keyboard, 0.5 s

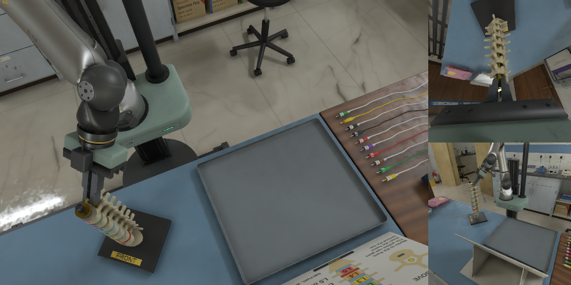R -285 569 204, -29 76 -58, 90 0 -44, 7. Base. Camera 904, -6 87 48, 100 7 0

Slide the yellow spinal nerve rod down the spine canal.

> d4 r12 w8 z11
